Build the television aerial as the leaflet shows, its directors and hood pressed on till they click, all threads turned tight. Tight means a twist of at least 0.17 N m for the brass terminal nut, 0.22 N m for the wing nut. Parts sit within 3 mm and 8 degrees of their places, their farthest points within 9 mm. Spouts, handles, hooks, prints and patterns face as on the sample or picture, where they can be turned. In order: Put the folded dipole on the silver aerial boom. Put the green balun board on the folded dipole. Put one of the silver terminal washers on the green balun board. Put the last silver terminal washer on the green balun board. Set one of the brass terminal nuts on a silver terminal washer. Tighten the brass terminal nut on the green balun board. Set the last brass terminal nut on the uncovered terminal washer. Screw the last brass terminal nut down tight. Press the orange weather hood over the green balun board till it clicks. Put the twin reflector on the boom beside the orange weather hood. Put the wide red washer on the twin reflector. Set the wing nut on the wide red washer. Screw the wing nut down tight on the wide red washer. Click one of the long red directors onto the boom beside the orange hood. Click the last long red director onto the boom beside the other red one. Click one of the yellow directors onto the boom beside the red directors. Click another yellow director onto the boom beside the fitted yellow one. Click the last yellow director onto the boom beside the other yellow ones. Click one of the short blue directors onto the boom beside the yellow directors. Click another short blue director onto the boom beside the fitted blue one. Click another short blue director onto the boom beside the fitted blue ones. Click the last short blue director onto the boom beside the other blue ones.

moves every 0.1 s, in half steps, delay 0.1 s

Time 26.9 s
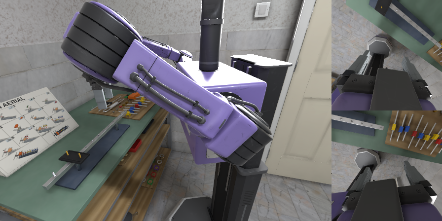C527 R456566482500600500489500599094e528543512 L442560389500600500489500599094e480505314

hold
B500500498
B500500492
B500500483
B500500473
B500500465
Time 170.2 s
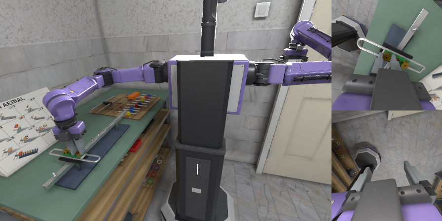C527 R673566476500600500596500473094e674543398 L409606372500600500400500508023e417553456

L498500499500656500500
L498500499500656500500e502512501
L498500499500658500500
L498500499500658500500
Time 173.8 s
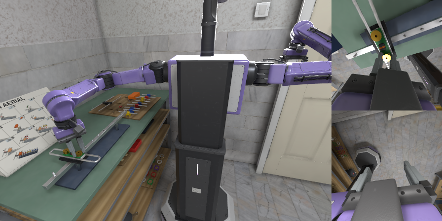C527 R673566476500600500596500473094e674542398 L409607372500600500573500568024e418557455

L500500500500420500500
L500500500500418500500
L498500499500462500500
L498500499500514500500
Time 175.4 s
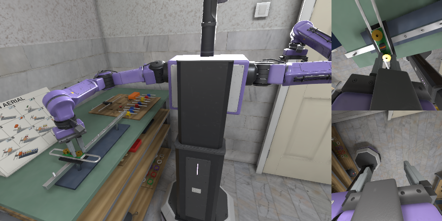C527 R673566476500600500596500473094e674543398 L409607372500600500573500569024e418556455

hold
hold
hold
hold
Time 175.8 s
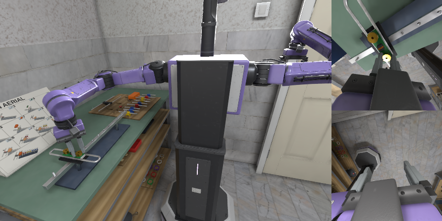C527 R673566476500600500596500473094e674543398 L409607372500600500583500556024e418556455

hold
L498500499500502500510
hold
L500500500
hold
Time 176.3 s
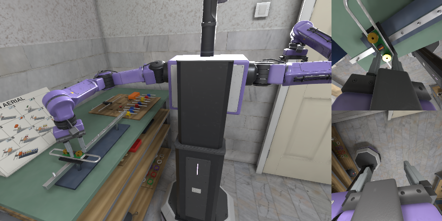C527 R673566476500600500596500473094e674543398 L408607372500600500583500556034e418556455

hold
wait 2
L499484506
L501470518500502500529
L505460557
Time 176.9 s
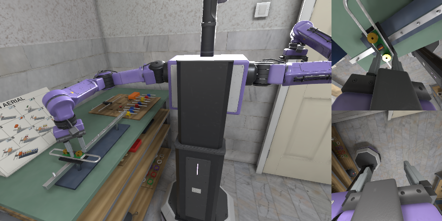C527 R673566476500600500596500473094e674543398 L409606372500600500583500555034e418556456

L508462600500504500500
L511472645500508500500
L514480673500514500500
L516488689503518499500e547434683
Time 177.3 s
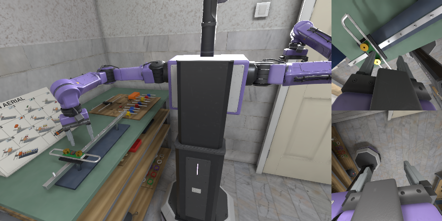C527 R673566475500600500596500473094e674543398 L409600387500600499585501553063e417552468

L518494694503522499500e569430682
L519498697503524499500
L519500697501524498500
L519502697501526498500
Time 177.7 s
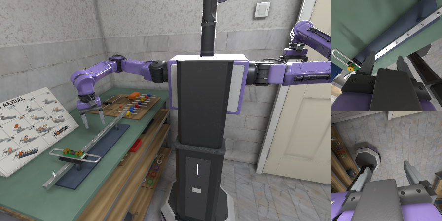C527 R673566476500600500596500473094e674542398 L411599417499600500590501543063e426542496

L519506697501528498500
L520508695501530498500e664472624
L518510694501530498500e674482607
L518512694501530498500e677486584
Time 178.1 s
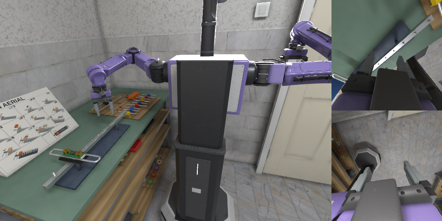C527 R673566476500600500596500473094e674542398 L413600447499600499595501530063e447535520

L517512696501530498500e674488561
L517514696503530499500e667488542
L517516696503532499500e655492526
L517518696503532499500e639492512
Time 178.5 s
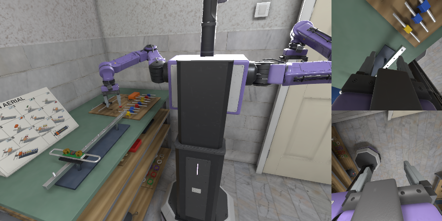C527 R673566476500600500596500473094e674543398 L416602476500600499599500514063e474534532

L517520696503532499500e619496503
L516520698503530499500e596500497
L516522698502530501500e579502494
L516526698502530501500e557508495
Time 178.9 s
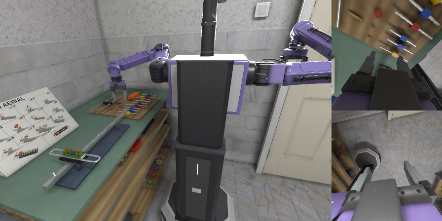C527 R673566476500600500596500473094e674542398 L418605506500600500600500498063e494533533

L517528696502528501500e538516498
L517532696502528501500e520516500
L517534696503526499500e505526504
L517538696503524499500e486526507
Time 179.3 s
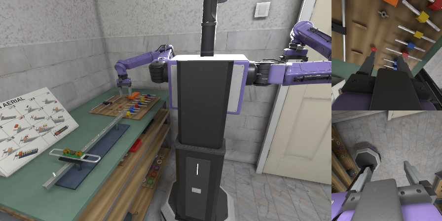C527 R673566476500600500596500473094e674543398 L420609536500600500599500483063e502535533

L516542694503522499500e474538510
L515546680502520501500
L514548660502516501500
L511542626502512501500
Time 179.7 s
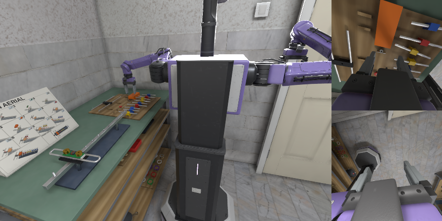C527 R673566476500600500596500473094e674543398 L422616564500600499596500471063e499540534

L506534593503508499500
L504520554
L502510529
L501504512502502501500
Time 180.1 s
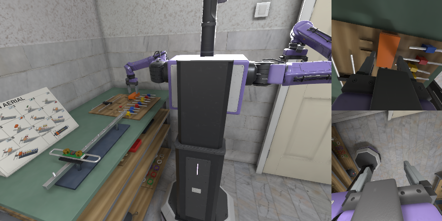C527 R673566476500600500596500473094e674543398 L423621578500600500594499467063e492544535

hold
hold
hold
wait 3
L498508499500498500500
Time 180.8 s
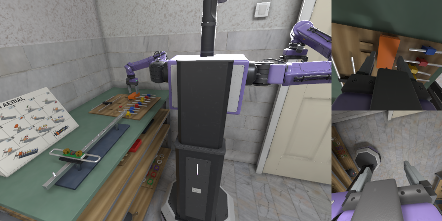C527 R673566476500600500596500473094e674543398 L423621579500600500594500466063e491545535

L497518497e500514500
L497526497e499524502
L499530497e499526502
L500528500e497520501
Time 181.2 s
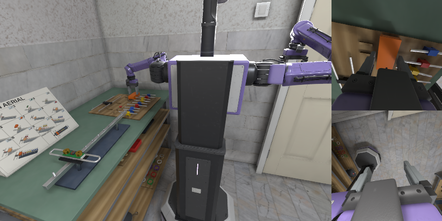C527 R673566476500600500596500473094e674543398 L423624579500600500595500467063e491547535

L500526500
L500518500
L500512500
hold
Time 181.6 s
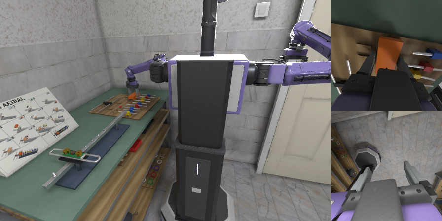C527 R673566476500600500596500473094e674543398 L423627579500600500594500467063e491549535

hold
hold
L500500500500500500460
L500500500500500500460
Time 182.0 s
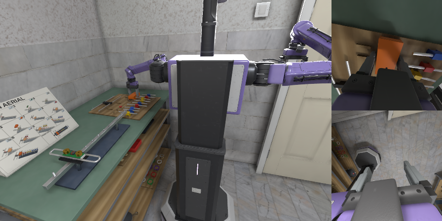C527 R673566476500600500596500473094e674543398 L423628579500600500594500467057e491550535

L500500500500500500490
L500500500500500500490
L500500500500500500490
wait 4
L497482497
L493464492
L478442466500498500500
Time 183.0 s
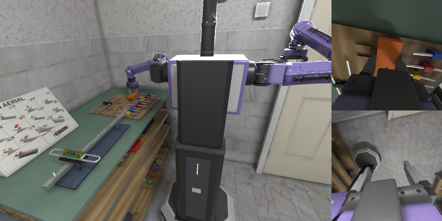C527 R673566476500600500596500473094e674543398 L423627579500600500594500467053e491550535

L465430436500494500500e508458497
L455422396500486500500e511452496
L452422367500480500500e514448493
L454424343500472500500e512448492
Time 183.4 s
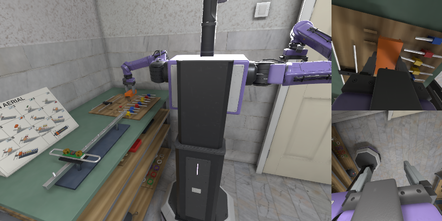C527 R673566476500600500596500473094e674543398 L418617569500600501596500471053e492543535

L458430330498468499500e504448491
L463436323498464499500e495454491
L464440322498460499500e486458492
L467446319498458499500e477462492
